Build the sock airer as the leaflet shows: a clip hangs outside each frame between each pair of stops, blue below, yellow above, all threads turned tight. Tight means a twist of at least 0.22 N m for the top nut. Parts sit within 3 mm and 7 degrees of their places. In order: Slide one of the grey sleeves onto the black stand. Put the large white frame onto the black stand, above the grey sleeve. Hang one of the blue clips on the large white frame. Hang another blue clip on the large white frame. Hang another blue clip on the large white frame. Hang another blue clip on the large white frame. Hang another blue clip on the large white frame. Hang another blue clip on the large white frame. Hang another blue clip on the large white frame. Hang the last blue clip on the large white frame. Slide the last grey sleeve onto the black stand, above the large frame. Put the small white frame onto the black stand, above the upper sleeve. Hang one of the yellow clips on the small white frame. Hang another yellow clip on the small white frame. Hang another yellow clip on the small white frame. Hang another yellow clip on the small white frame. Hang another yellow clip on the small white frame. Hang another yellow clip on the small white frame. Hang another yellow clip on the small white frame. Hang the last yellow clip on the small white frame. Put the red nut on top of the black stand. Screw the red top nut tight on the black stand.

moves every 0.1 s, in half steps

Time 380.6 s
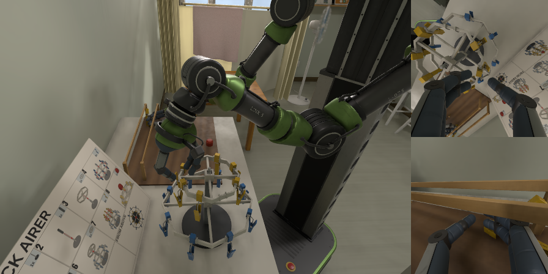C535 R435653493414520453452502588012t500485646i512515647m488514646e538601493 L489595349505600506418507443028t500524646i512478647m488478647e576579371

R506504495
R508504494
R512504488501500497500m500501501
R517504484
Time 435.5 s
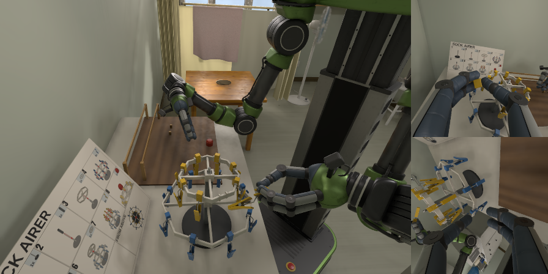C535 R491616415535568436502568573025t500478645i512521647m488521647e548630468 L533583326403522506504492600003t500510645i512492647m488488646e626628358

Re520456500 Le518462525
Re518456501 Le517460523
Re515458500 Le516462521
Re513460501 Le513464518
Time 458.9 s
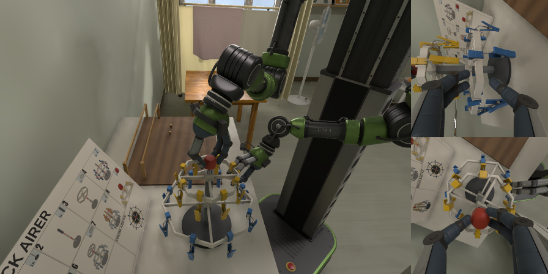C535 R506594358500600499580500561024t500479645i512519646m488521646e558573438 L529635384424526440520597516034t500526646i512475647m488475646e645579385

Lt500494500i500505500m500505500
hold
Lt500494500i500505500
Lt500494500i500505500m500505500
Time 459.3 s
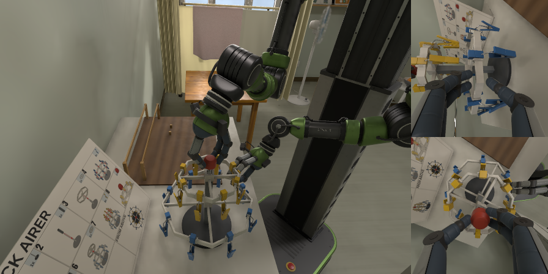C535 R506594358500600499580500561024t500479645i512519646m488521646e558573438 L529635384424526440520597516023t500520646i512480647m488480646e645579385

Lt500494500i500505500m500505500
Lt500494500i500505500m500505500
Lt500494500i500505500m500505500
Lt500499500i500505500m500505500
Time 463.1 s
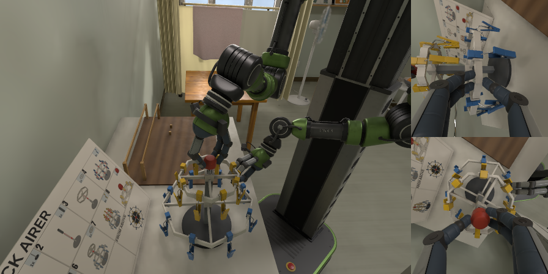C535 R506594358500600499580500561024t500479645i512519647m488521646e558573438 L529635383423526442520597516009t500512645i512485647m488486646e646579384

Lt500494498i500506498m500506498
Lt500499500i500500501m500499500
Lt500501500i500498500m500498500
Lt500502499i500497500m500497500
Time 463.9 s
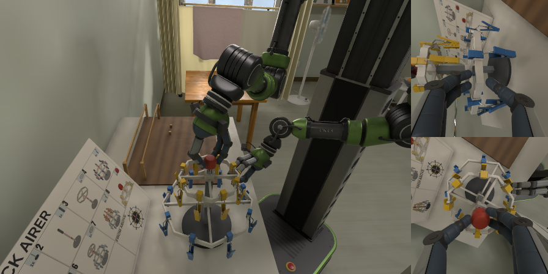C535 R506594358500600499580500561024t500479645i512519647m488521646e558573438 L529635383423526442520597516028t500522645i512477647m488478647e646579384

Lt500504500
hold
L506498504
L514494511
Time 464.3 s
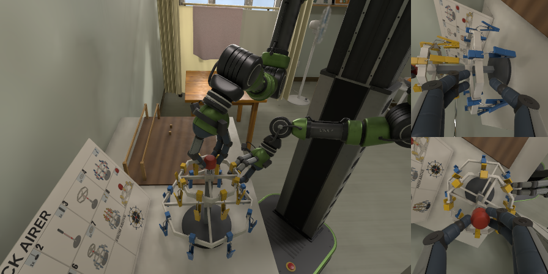C535 R506594358500600499580500561024t500479645i512519647m488521646e558573438 L529635384423526442520597516034t500526645i512475647m488475647e646579384

L530486517499502498500
L545476522500504496500
L555458506503510488500
L560434473508522479500
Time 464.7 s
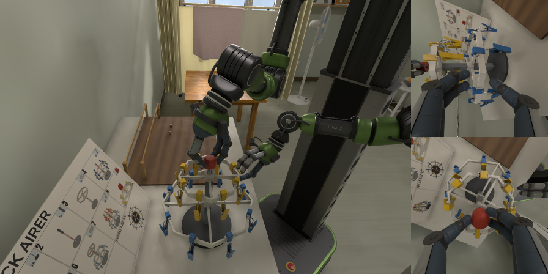C535 R506594358500600499580500561024t500479645i512519647m488521646e558573438 L535632386422528444523596516034t500526645i512475647m488475647e652579382

L561412440512536477500
L562398418512548484500
L559394412510552498500
L555398414503552512500
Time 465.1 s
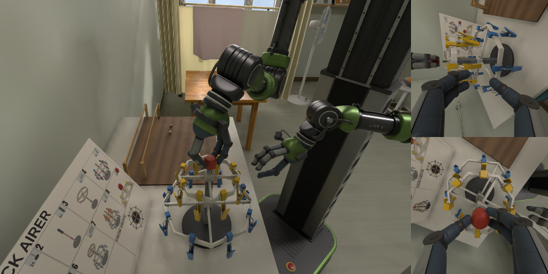C535 R506594358500600499580500561024t500479645i512519647m488521646e558573438 L546616375415541467538591515034t500526645i512475647m488475647e672576382

L551408422498550521500
L542424437493540523500
L530444454490530522500
L516468473
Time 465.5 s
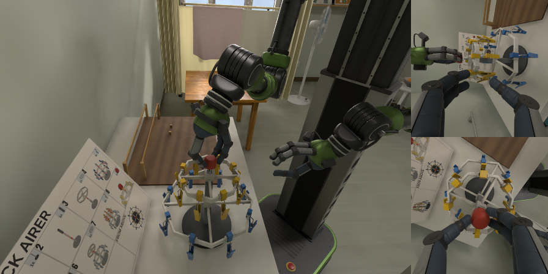C535 R507593358500600499580500561024t500479645i512519647m488521646e558573438 L553601363405529491528596504034t500526645i512475647m488475647e682571398

hold
hold
L503498501
hold
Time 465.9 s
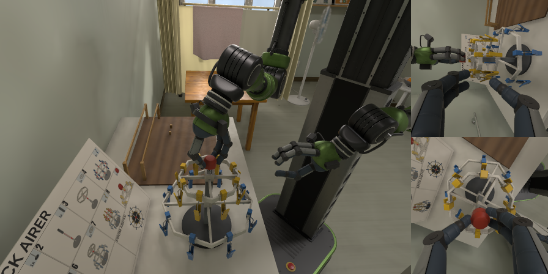C535 R506594358500600499580500561024t500479645i512519647m488521646e558573438 L554600361404527492527596502034t500526645i512475647m488475647e682571400

R502500504
R501504502504500500500
R501508502506502499500
R500512500 L501500502500502500500
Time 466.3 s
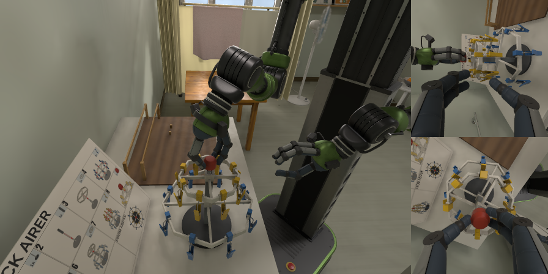C535 R506594358500600502580499560024t500479645i512519647m488521646e558573438 L554600362404527492527596502034t500526645i512475647m488475647e682571400

R501514502
R501512502
R502512504
R502512504
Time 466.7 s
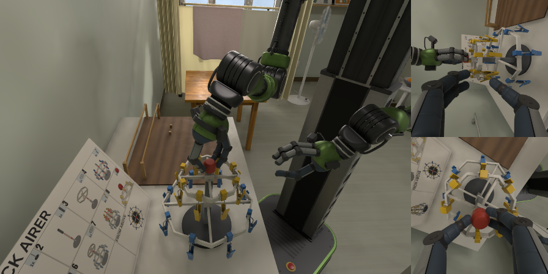C535 R506597358501600502580498560024t500479645i512519647m488521646e558573438 L554600361404527493527596502034t500526645i512475647m488475647e682571401

R502512504
R501512502
R501512502500506500500
R503508501500534500500
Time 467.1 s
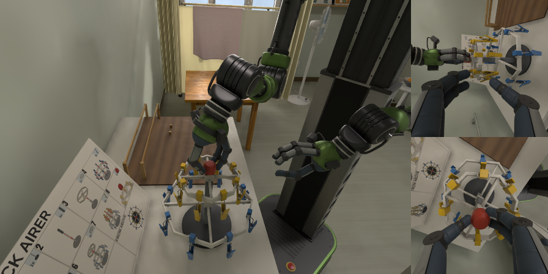C535 R506599358501600502581498558023t500479645i512519647m488521646e558573438 L554600362404527493527596502034t500526645i512475647m488475647e681571401

R503498501500498500500
hold
hold
hold
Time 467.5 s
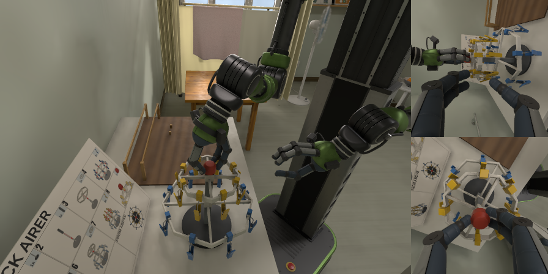C535 R506598358501600502580498560024t500479645i512519647m488520646e558573438 L554600361404527493527596502034t500526645i512475647m488475647e681571401

hold
hold
R502500499500532500500
R502500499500564500500
R502500499500588500500
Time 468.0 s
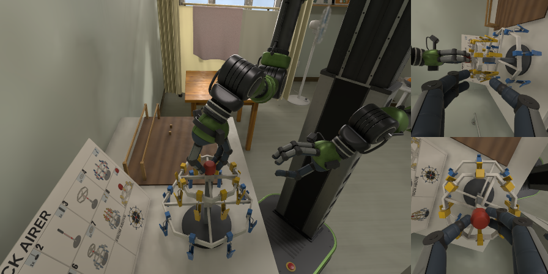C535 R506598358501600502585498553024t500479645i512519647m488521646e558572437 L554600362404527493527596502034t500526645i512475647m488475647e681571401

R503500501500594500500
R503500501500596500500
R503500501501592502500
R502500499501566502500
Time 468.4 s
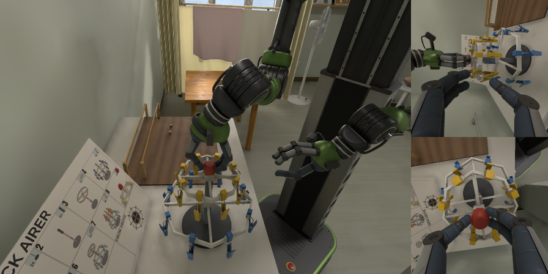C535 R506599358502600501600498493024t500479645i512519647m488520646e557570431 L554600362404527493527596502034t500526645i512475647m488475647e681571401

hold
hold
hold
hold
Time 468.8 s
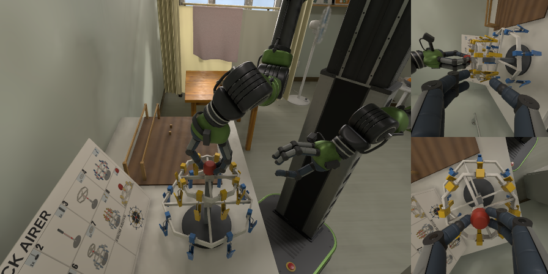C535 R506599358502600501598499479024t500479645i512519647m488520646e556569429 L554600362404527493527596502034t500526645i512475647m488475647e681571401

R501498502
Ri500491497m500490497
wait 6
Rt500508498i500493498m500492498
Rt500502499i500498499m500498499
Rt500499500i500501500m500501500
Rt500498500i500502500m500502500
Rt500497500i500503500m500503500
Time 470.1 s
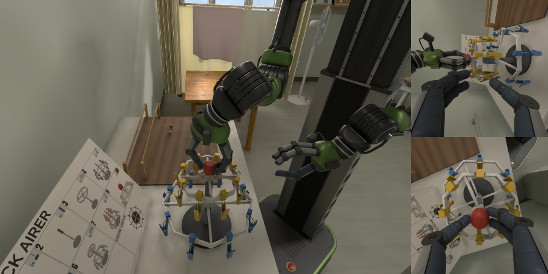C535 R506598358502600501598498479028t500476645i512521647m488523647e556569429 L554600361404527493527596502034t500526645i512475647m488475647e682571401

Rt500496500i500505500m500504500
Rt500487500i500515500m500512500
Rt500487500i500516500m500514500
Rt500490500
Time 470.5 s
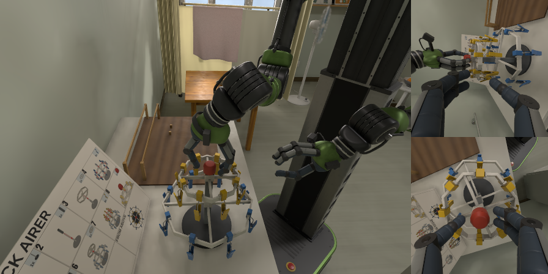C535 R506598358502600501598498479053t500464645i512534647m488534647e556569429 L554600361404527493527596502034t500526645i512475647m488475647e682571401

Rt500495500
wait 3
R501500502
R502500499
hold
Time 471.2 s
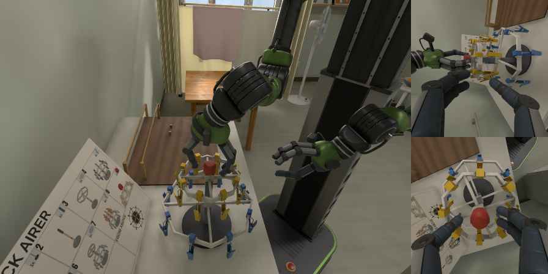C535 R506599358502600501598498479059t500461645i512538647m488538646e556569429 L554600361404527493527596502034t500526645i512475647m488475647e682571401

R503498501500498500500
R509496500497490499500
R514492498497482497500
R519490498496476495500
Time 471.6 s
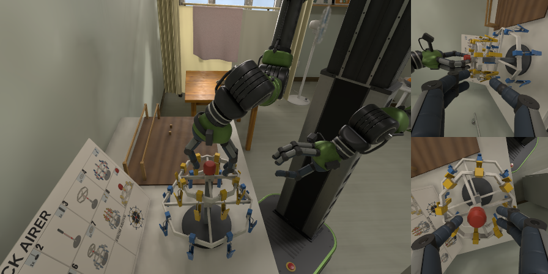C535 R508598357503600500599497485059t500461645i512538647m488538646e557569429 L554600361404527493527596502034t500526645i512475647m488475647e682571401

R519490498496472495500
R519490498497472497500
R518492501497474497500
R518494512499480498500
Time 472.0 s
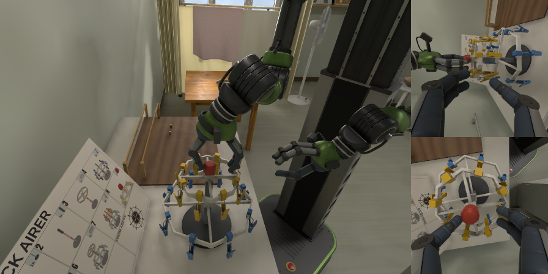C535 R511597356505600499600495500060t500460645i512538647m488538646e558570431 L554600361404527493527596502034t500526645i512475647m488475647e682571401

R521498523499486498500
R529498526499490498500
R537498525499492498500t500506500
R545500513500492500500t500509500
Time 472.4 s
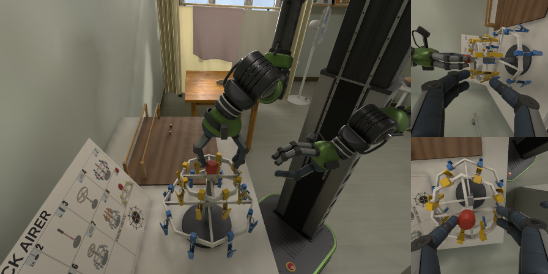C535 R515596360505600498600495508067t500453645i512538647m488538646e560572435 L554600361404527493527596502034t500526645i512475647m488475647e682571401

R546500499500492500500t500511500
R539502485502492499500t500513500
R528504474501494497500t500514500
R517506468501494497500t500515499
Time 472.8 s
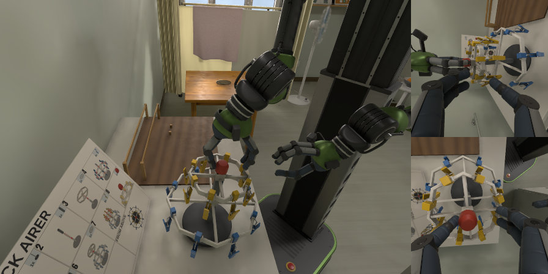C535 R520596358505600499599496512063t500457646i512538647m488538646e562572435 L554600362404527493527596502034t500526645i512475647m488475647e682571401

R507504466501492497500t500513499
R495504469501492497500t500512499
R486504473501490497500t500511499
R476502485499492498500
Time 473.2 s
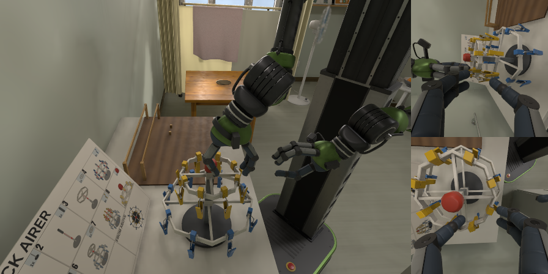C535 R519597353506600500599494516055t500466645i512538647m488538646e561571431 L554600361404527493527596502034t500526645i512475647m488475647e682571401

R468498497498492501500t500501500
R466498513498492501500t500493501
R469500525500492500500t500492501
R478500534500492500500t500494500
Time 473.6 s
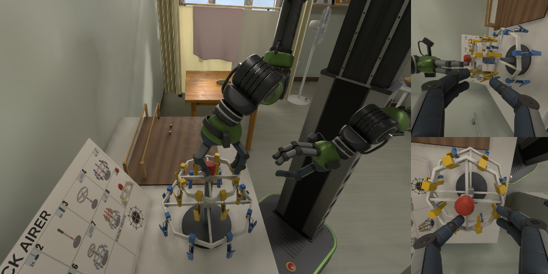C535 R513597354506600500597495522057t500463645i512538647m488538646e559570432 L554600361404527493527596502034t500526645i512475647m488475647e682571401

R488500541500492500500t500497500
R501498541500492500500
R512498541500494500500
R525498535500494500500
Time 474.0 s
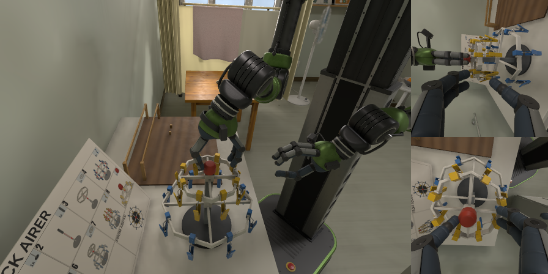C535 R512596360505600500596495526066t500455646i512538647m488538646e560573437 L554600361404527493527596502034t500526645i512475647m488475647e682571401

R535500528500494500500t500506500
R542500516500492500500t500509500
R545502502502492499500t500511500
R541502488502492499500t500513500
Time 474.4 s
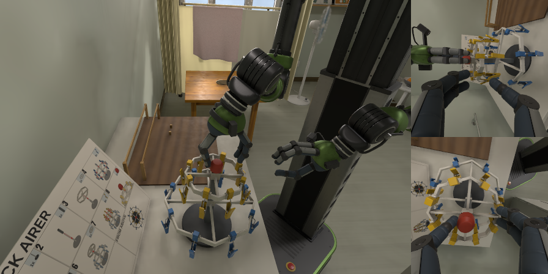C535 R517596362505600500595496530067t500454646i512538647m488538646e562574440 L554600362404527493527596502034t500526645i512475647m488475647e682571401

R533504476501492497500t500514499
R521504469501492497500t500514499
R510504465501490497500t500513499
R500504467501490497500
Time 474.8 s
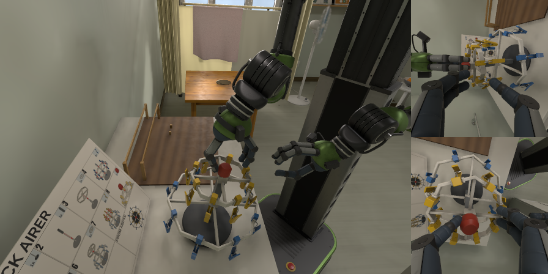C535 R520596357505600501594495534059t500462645i512538647m488538646e562573438 L554600362404527493527596502034t500526645i512475647m488475647e681571401

R490504472501490497500
R478502481499492498500
R473502493500492500500
R468498508500492500500t500498500
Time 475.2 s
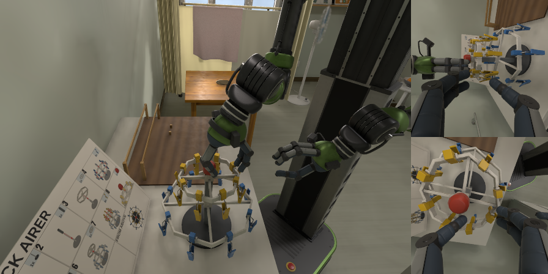C535 R517597354505600501592495539052t500469645i512538647m488538646e560572435 L554600361404527493527596502034t500526645i512475647m488475647e682571401

R469498518500492500500t500493501
R475498531500492500500t500492501
R484500538498492501500
R495500542498492501500t500497500
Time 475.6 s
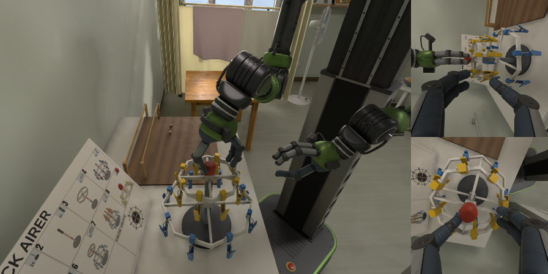C535 R512597357505600501590495543061t500460646i512538647m488538646e559573437 L554600361404527493527596502034t500526645i512475647m488475647e682571401

R508500542500492500500
R521500541502492499500
R533500534502494499500t500507500
R539500520500492500500t500510500
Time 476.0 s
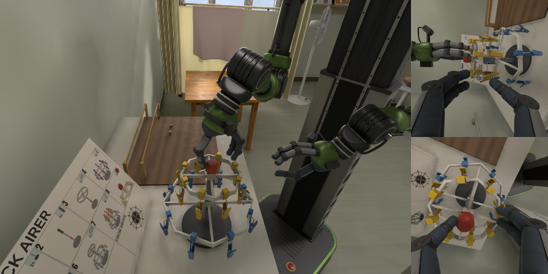C535 R514596364505600501588495548069t500452646i512538647m488538646e561575442 L554600361404527493527596502034t500526645i512475647m488475647e682571401

R544502506500492500500t500512500
R542504490502492499500t500514499
R536504482501492497500t500516499
R524504471501492497500t500515499
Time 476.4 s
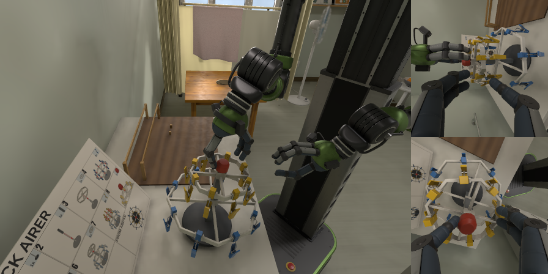C535 R519596362504600501586496552063t500458645i512538647m488538646e563575443 L554600362404527493527596502034t500526645i512475647m488475647e682571401

R514506467501492497500t500514499
R503506468501492497500
R494504472501492497500t500509500
R494502483
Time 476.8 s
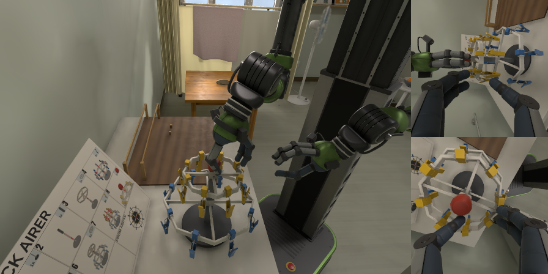C535 R519597357505600502583495555052t500468645i512538647m488538646e562574440 L554600361404527493527596502034t500526645i512475647m488475647e682571401

R497498493500496500500t500501500
Rt500493501
R501498502t500492501
Rt500494500
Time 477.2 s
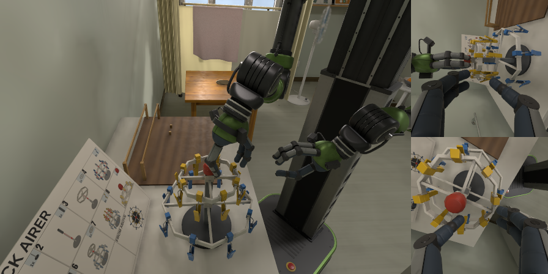C535 R519597356505600502583495556057t500463646i512538647m488538646e562574439 L554600361404527493527596502034t500526645i512475647m488475647e682571401

Rt500497500
hold
L496500502
R501500502502500499500 L483504501
R496500502 L464510499
